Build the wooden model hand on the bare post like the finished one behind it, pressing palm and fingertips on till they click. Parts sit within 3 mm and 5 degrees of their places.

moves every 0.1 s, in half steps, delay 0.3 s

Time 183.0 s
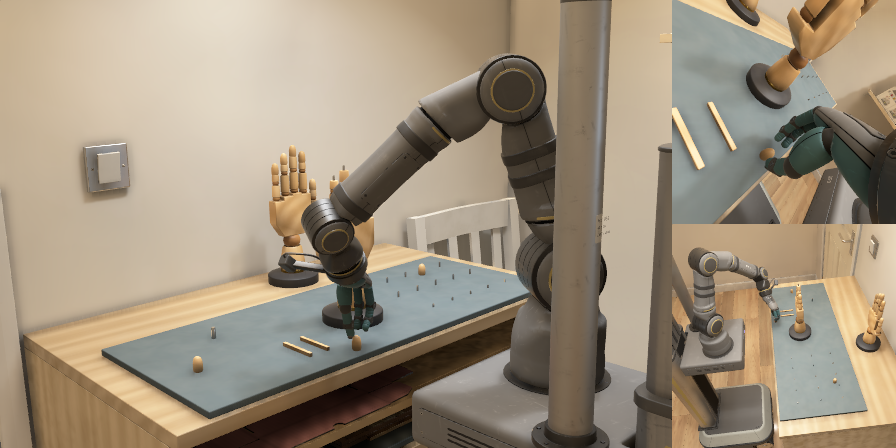C512 R503602541500600500546500589023t513521605i520556606m505557605e556507510

R501500503t500505500i500494500m500495500
Rt500505500i500493500m500494500
Rt500499500i500499500m500494500
Rt500503499i500496498m500499499
Rt501508497i499494497m500498498
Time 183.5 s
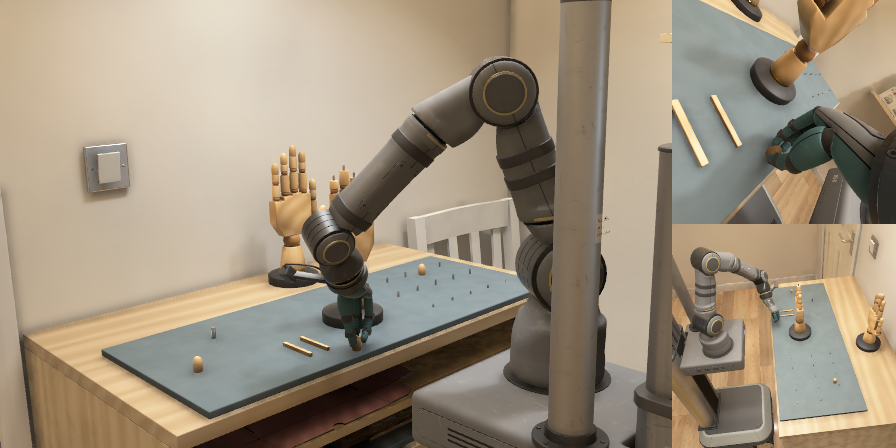C512 R503605541500600500546500589009t513527605i520549606m505550606e554508510

Rt501514496i499495497m500497497
Rt502515496i499496498m500496498
Rt503513496i499497498m500497498
R499496502500498500500t503512497i499497498
R499474502500492500500t503512496i499496498
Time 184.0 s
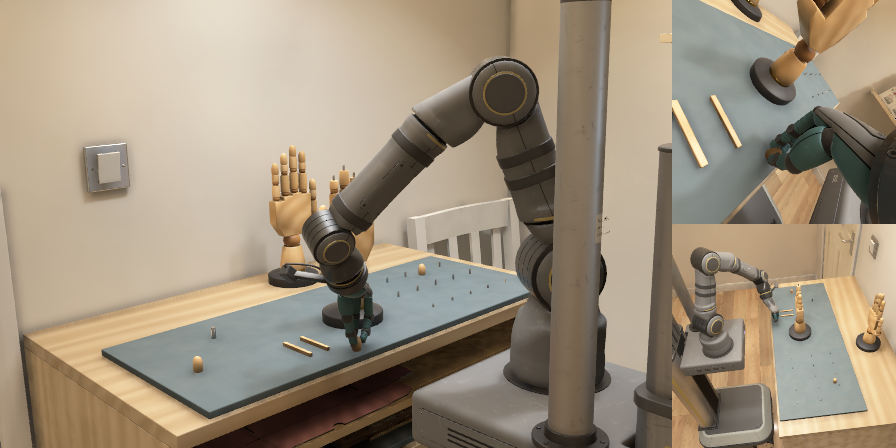C512 R503605541500600500546500589006t512527605i520544606m505547605e554508510

R501444504500482500500t503513496i499496498m500496498
R499414508500470500500i499496498
R498398512500462500500t504513496
R497398516500458500500i498496498
R498406518500458500500
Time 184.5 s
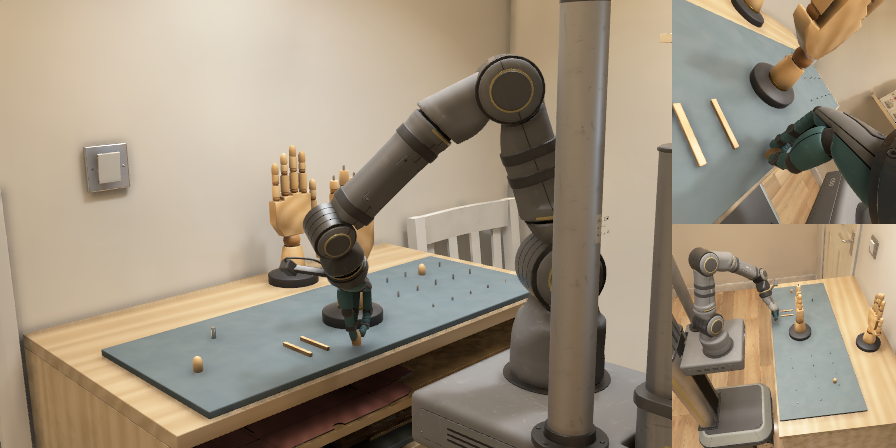C512 R503601541500600500541500591005t511528605i521544606m505547605e557506511

R497412522500456500500
R494414523500456500500
R494416525500456500500
R494418525500456500500e552508513
R495416528500456500500
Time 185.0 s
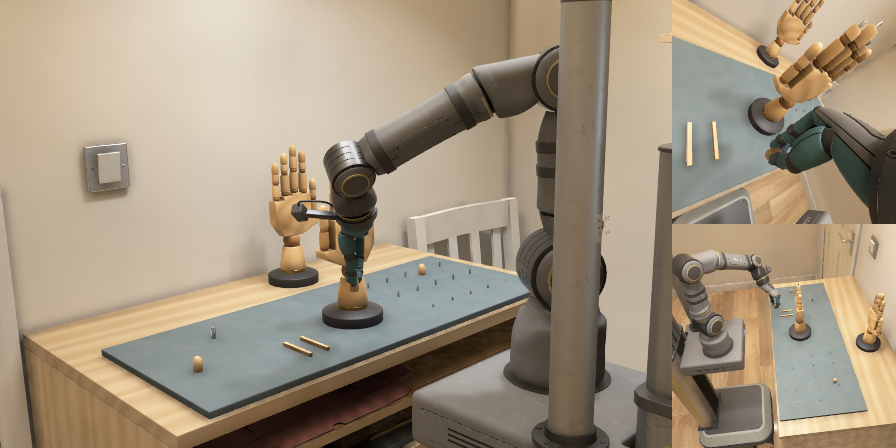C512 R503579545500600500510500599005t512528605i520544606m506547605e576504512

R496416526500456500500
R495416528500456500500
R494418525500456500500
R493416527500456500500
R494418525502456501500t505514496i499496498
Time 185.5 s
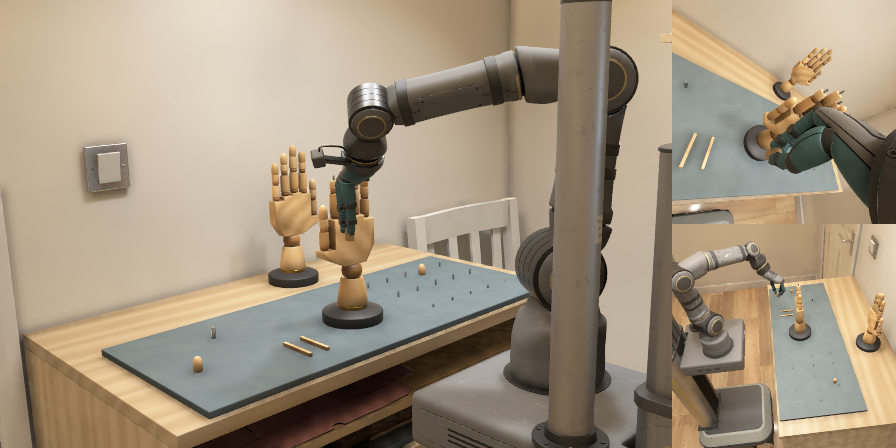C512 R501559550500600500476500597005t512528605i520544606m506547605e588506514

R493418527501456503500
R494424532500456500500e499502521
R490440541500456500500e490500524
R487460552500456500500
R484480566500458500500
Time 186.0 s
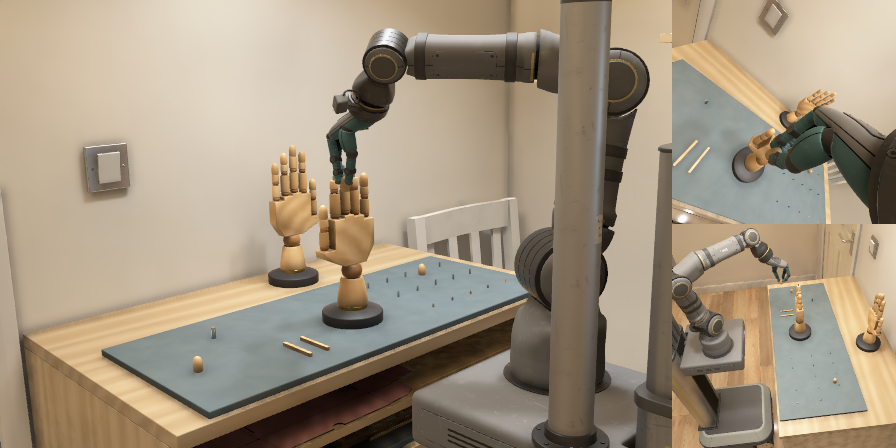C512 R500540556499600500444500583005t512528605i520544606m506547605e592507516

R482498572500460500500
R484516560502468501500
R491528539502480501500
R497522520
R499512508500496500500
